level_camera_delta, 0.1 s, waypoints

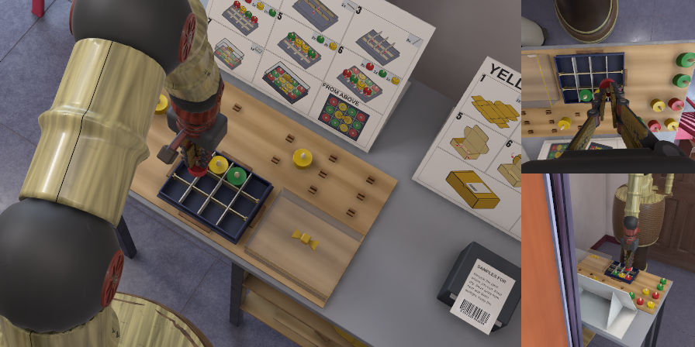R -55 1245 522, -1 100 1, -85 -1 53, 8. Camera 1347, 4 93 37, 100 -5 0

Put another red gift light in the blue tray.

R576501482500500499498
